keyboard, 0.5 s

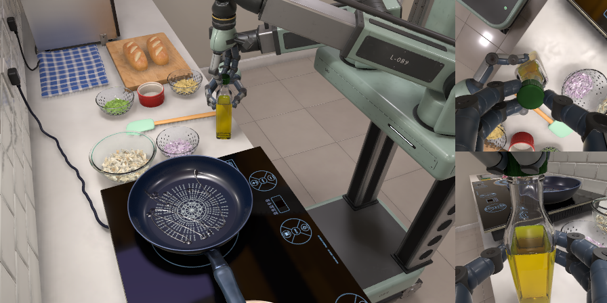R -3 674 939, -6 25 -97, -100 0 6, 40, tips 0 -29 144, 12 28 146, -12 28 146. L -4 582 935, 0 100 0, -54 0 -84, 20, tips 0 20 145, 12 -18 146, -12 -16 145. Camera 791, 1 68 73, 100 -1 0

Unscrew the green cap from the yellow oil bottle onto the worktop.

R> x15 L> a2 s3 q19 x15 index 0 1 0 middle 0 -1 1
